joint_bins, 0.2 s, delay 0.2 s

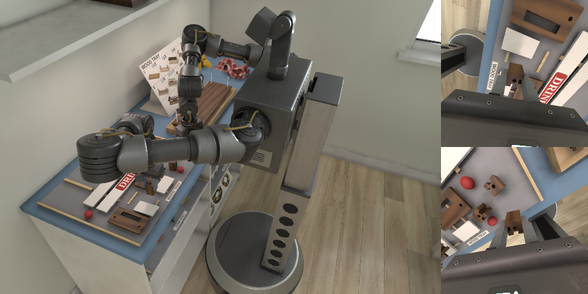R joints 103 -12 -105 111 -69 6 54, 353 55 102, 0 0 -100, -37 -93 0, 29. L joints 106 48 -117 133 -72 -2 89, 392 309 93, 0 0 -100, 99 12 0, 30. Torso joints 727. Base. Camera -106 885 948, 27 -69 -67, -92 -38 3

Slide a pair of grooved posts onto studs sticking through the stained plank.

128 128 128 128 128 128 128 0 128 128 128 128 128 128 128 1 128 128 128 128
